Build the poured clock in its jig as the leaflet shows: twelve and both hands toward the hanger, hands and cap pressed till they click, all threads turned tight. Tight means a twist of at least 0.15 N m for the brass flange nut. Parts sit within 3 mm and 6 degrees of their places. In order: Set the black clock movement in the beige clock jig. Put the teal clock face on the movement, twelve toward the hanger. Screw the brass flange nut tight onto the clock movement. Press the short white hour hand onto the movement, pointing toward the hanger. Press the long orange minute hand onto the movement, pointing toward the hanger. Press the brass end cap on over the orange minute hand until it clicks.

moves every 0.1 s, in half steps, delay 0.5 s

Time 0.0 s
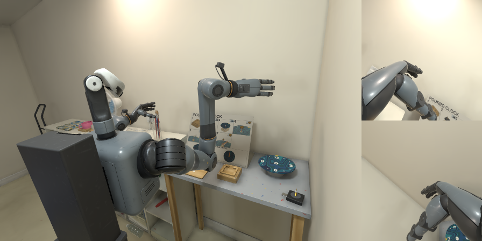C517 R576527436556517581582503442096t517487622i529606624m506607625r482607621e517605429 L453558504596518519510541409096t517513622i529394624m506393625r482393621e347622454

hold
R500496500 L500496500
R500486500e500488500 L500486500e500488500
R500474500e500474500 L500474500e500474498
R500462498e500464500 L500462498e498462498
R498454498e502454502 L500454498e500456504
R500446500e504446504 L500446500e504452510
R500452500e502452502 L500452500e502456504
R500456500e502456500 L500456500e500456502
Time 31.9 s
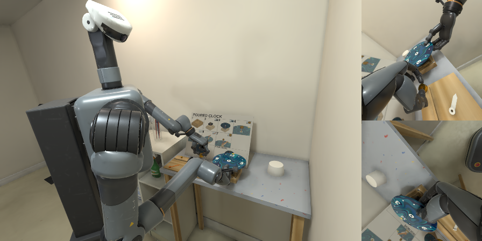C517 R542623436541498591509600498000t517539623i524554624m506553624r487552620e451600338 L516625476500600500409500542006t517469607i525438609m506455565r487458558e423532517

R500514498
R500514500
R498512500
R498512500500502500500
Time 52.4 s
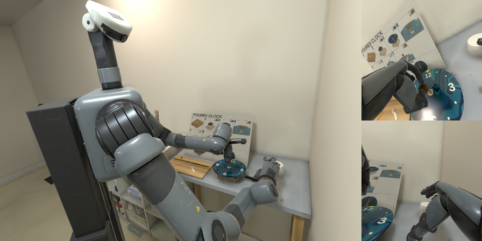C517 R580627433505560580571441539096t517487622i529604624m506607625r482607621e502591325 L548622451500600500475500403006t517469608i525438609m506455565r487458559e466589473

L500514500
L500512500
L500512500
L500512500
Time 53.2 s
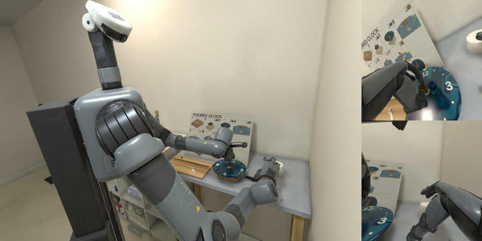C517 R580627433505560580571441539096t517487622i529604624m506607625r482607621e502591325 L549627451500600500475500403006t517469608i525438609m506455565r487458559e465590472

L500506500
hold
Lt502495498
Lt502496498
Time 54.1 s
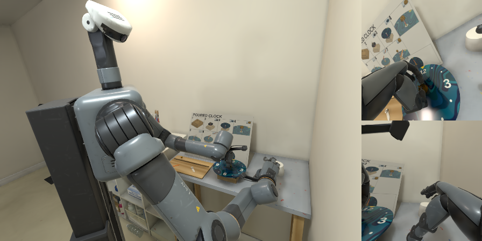C517 R580627433506560580571441539096t517487622i529604624m506607625r482607621e502591325 L549631451500600500475500403006t517469608i525438609m506455565r487458559e464590471

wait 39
Li500503499
Lt501498499i500501499
Lt500501500i500499500
hold
Lt500502500i500498500
Lt500504500i500496500m500501503r500501503
Lm500500506r500501505
Lm500500506r500501505
Lm500500505r500500504
Lm500500504r500500503
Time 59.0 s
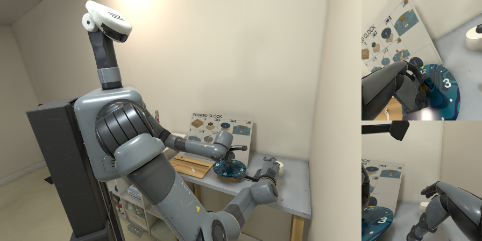C517 R580627433505560580571441539096t517487622i529604624m506607625r482607621e502591325 L549631451500600500475500403008t517470608i525437609m506455565r487458559e464590471

hold
L498504500
L496508500t500499500i500501500r500500501
L496508500t500495500i499505500
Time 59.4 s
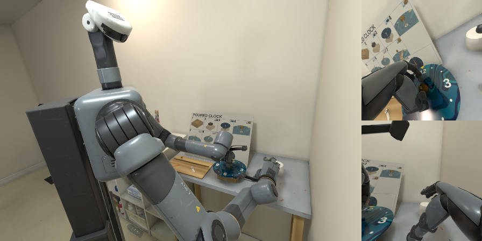C517 R580627433505560580571441539096t517487622i529604624m506607625r482607621e502591325 L549631451500600500475500403012t517474608i526434609m506456572r487460564e464590471

hold
Li500504500
Lt500501499i500502499
Lt501497498i500505497m500500498r500500498
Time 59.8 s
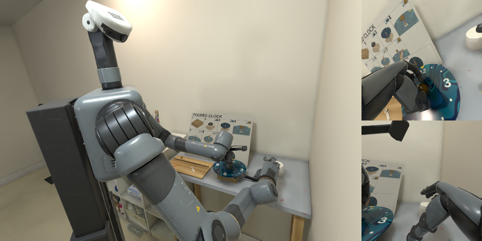C517 R580627433505560580571441539096t517487622i529604624m506607625r482607621e502591325 L549632451500600500475500403012t517474608i526434609m506456575r487460566e464590471

Lt501493497i499508496m500500497r500500497
L500500500t501492497m500500497r500500497
Lt501492497i499509496m500500497r500500497
Lm500500497r500500497
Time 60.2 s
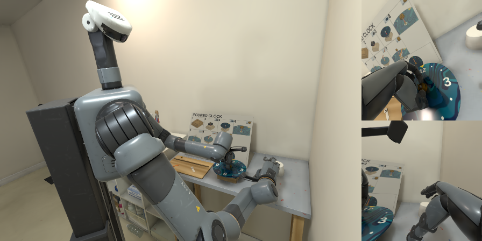C517 R580627433505560580571441539096t517487622i529604624m506607625r482607621e502591325 L548632451500600500475500403008t517471608i525437609m506456575r487460567e464590471

Lm500500497r500500497
L502500500500534500500m500500497r500500497e485488538
L502502502500582498500
L502502502500610498500m500500497r500499497
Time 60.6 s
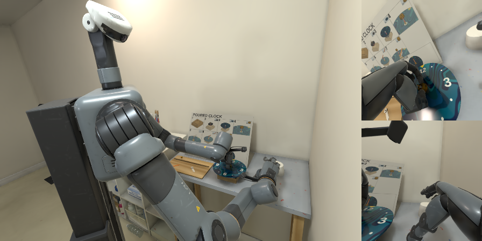C517 R580627433505560580571441539096t517487622i529604624m506607625r482607621e502591325 L548632451500600500475500403006t517470607i525438609m506456571r487459563e464590471

L500502502500616500500e451442604
L500502500500616500500t502493498i499508497m500500497
L502502498500618500500m500499498r500499499
L502502496498618500500e491410576
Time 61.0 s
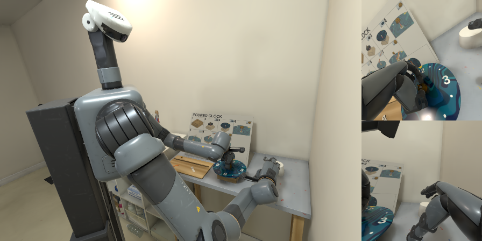C517 R581627433505560580571441539096t517487622i529604624m506607625r482607621e502591325 L549632451500600500449500414006t516470607i525439609m506456567r487459560e460588480

L500502496498614500500i500507496r500499499
L500502496498602500500t502494498
L500502496498584500500
L498500496498574500500i499506497
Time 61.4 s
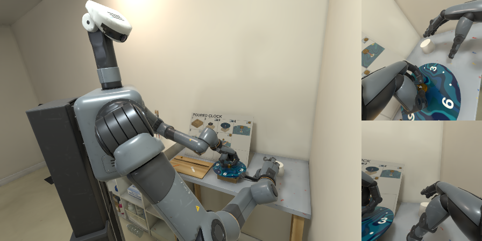C517 R580627433505560580571441539096t517487622i529604624m506607625r482607621e502591325 L549632452499600501401499484006t517470607i525439609m506455564r487458557e452574500

L498500498500570500500t502493498i499507497
L500500498500568500500
L500500498500568500500
L500500496500566500500e529526477
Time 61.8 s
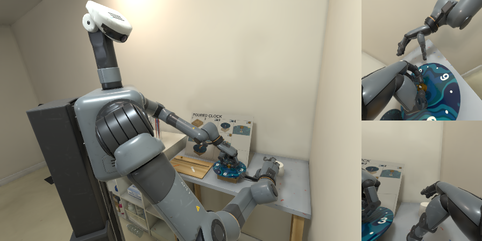C517 R581627433506560580571441539096t517487622i529604624m506607625r482607621e502591325 L550633452499600501417499556007t516470607i525439609m506455564r486457556e459554510

L498500496498544500500
hold
hold
hold
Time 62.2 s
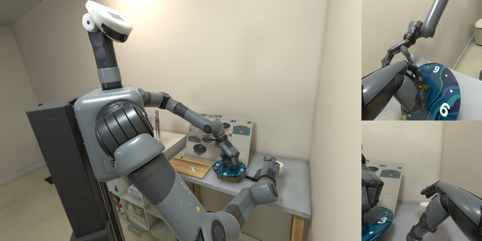C517 R580627433506560580571441539096t517487622i529604624m506607625r482607621e502591325 L550632452500600501455499589007t517470607i525439609m506455564r486457556e470545508

hold
hold
hold
Lt502494498i499506497
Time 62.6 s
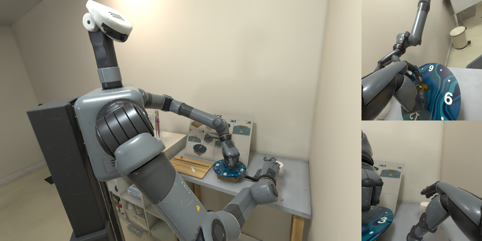C517 R581628433505560580571441539096t517487622i529604624m506607625r482607621e502591325 L550632451501600500473500596007t516471607i525439609m506455564r486457556e471548506

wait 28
L500502498502542500500
L500502498502584500500
L502502498500600500500
L500502496500602500500
L500502496502602500500
L498504498502602500500e568494428
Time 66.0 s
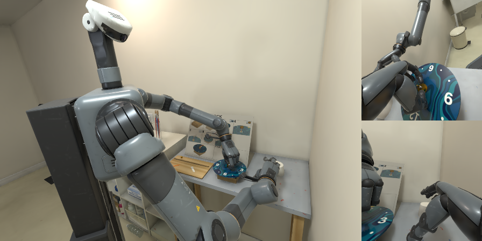C517 R580627433506560580571441539096t517487622i529604624m506607625r482607621e502591325 L550632451500600501484500599007t517471607i525439609m506455564r486457556e474549504

L498504498502602500500
L498504498504602500500
L498502498504600500500t502493498
L500502498502594500500t501495499i499505498
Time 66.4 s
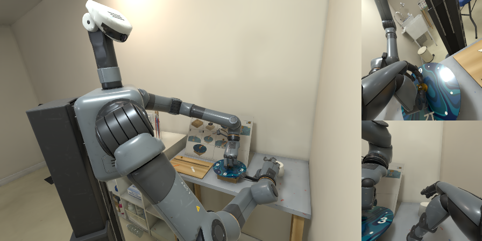C517 R581627433506560580571441539096t517487622i529604624m506607625r482607621e502591325 L550632451501600499556500583007t517471607i525439609m506455564r486457556e488552491

L500502498502560500500t500498499i500502499
L500502498502522500500t499501500i500499500
Lt499502500e504494496
Lt499503500i500499500
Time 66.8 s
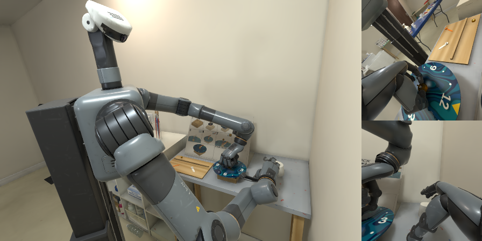C517 R580627433506560580571441539096t517487622i529604624m506607625r482607621e502591325 L549632451500600499598500522007t518471607i525439609m506455564r486457556e498551479

Lt500503501i500498500
Lt500503500i500497500
Lt500501500i500497500
Li500497500m500501503r500501503
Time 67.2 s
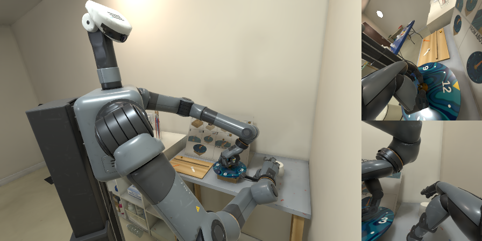C517 R580627433505560580571441539096t517487622i529604624m506607625r482607621e502591325 L549632450500600499600500495009t518472607i525437609m506455564r486457556e500550476

Lm500500506r500501505
Lm500500506r500501505
Lm500500506r500501506
Lm500501505r500501505
Lm500501504r500501504
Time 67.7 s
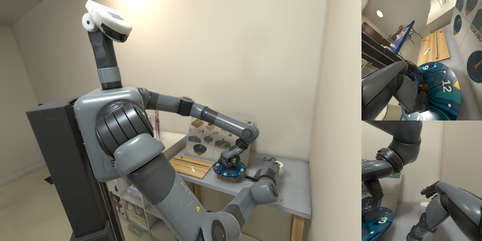C517 R580627433506560580571441539096t517487622i529604624m506607625r482607621e502591325 L549632450500600500600500495014t517475607i526434609m506455564r486457556e500550476

hold
hold
hold
hold
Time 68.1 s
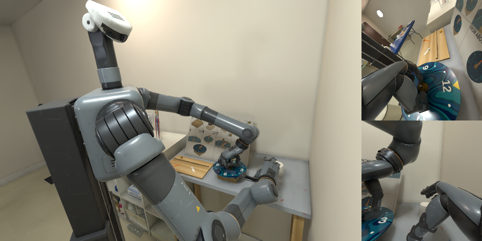C517 R580627433506560580571441539096t517487622i529604624m506607625r482607621e502591325 L549632450500600500600500495014t517475607i526432609m506456572r487459564e500550476

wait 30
L500498502500454500500
L500498504500408500500
L502498506500392500500e466506551
L502498502498390500500
L502498500498390500500
L500500502498390500500e433500576
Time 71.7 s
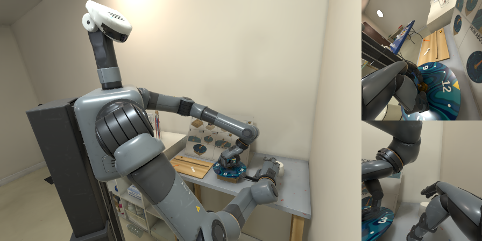C517 R580627433505560580571441539096t517487622i529604624m506607625r482607621e502591325 L549632450500600500600500499014t517475607i526432609m506456575r487460566e499551477

L500498502498390500500
L500498502498390500500
L500498502498394500500e424484560
L500500502498398498500
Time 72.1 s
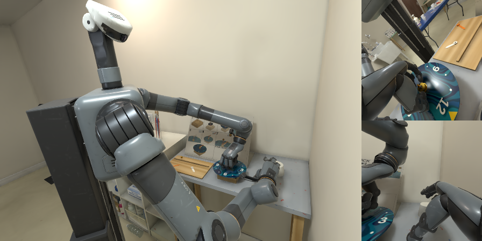C517 R581628433505560580571441539096t517487622i529604624m506607625r482607621e502591325 L550632451500600501571499571014t517475607i526432609m506456575r487460566e490552489

L500500500498408498500
L498498498496418498500e441506526
L498496496496422498500e434546512
L496500498498422498500e430570498
